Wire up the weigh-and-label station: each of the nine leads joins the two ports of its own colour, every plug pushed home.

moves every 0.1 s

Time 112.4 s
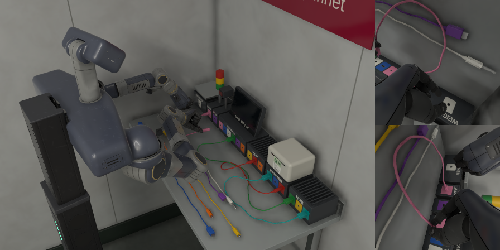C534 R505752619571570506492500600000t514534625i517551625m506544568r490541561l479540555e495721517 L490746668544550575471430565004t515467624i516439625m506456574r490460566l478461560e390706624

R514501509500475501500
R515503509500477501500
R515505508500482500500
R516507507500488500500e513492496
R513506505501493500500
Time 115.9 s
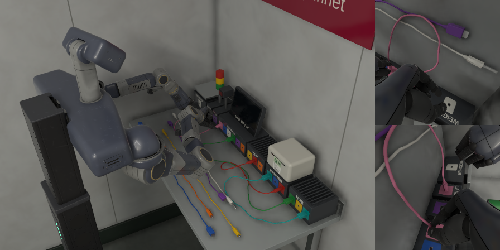C534 R519755629570569517477499597000t515533626i517548624m506544568r490541561l479540555e500717518 L491746668544550574471430565004t515467624i516439625m506456574r490460566l478461560e391706624

hold
hold
R494497496l500501500 L498499497500496498500
R488491494t502507498i500499500m500500501r500500501l500500501 L497499496499492496500
R483484489500501500500t501498500i498510502m500500504r500500502l500500502 L495499494498487493500
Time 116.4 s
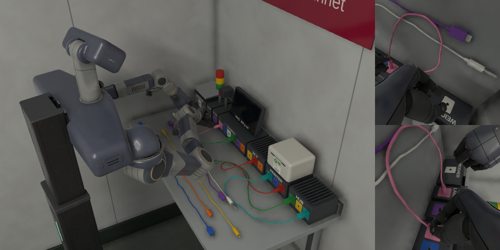C534 R516753627570569517477500597000t514538625i518547624m506544569r490541561l478540556e500718517 L489746668540549577462432563004t515467624i516439625m506456574r490460566l478461560e389708623

R482479483500503500500t501494500i497515502m500500506r499500504l500499504 L494499493497482490500
R492485470500510500500i498513501l501499503e504507490 L493500492496478488500
R506494457500518500500r500500502l500500502e504512484 L492500492496476487500
R513499450500521500500r500500502e502516481 L492500492496475487500
R514499449500522500500e500516481 L492500492496475486500
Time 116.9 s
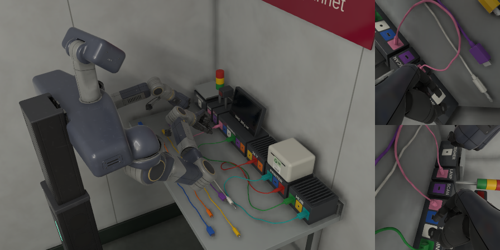C534 R516748607572570499503499600005t515533625i515561626m506544574r490541566l478539559e501724509 L484747665516549586425449543004t515467624i516439625m506456574r490460566l478461560e385719615

R514499449500522500500e499514482 L492500492496475486500
R514499449500522500500l501500500 L492499492496475487500
R514500449500522500500 L492499493496475487500
R515500450500522500500 L492499493496475486500
R515500450500522500500 L491499493496475487500
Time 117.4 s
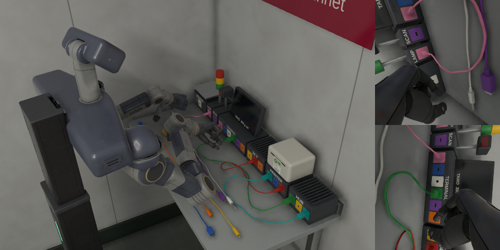C534 R523748579565570471542498591005t515532625i515561626m506544574r490541566l479539559e500732499 L478747661489556582403475504004t515467624i516439625m506456574r490460566l478461560e389733603

R515500449500523500500 L491499493496475487500
R515499449500522500500e499508484 L492499494496475487500e513512486
R515499451500521500500e500507484 L492499494496476487500e512509489
R514500456499519500500 L492499494496478488500
R511500463499516500500 L493499495497480489500
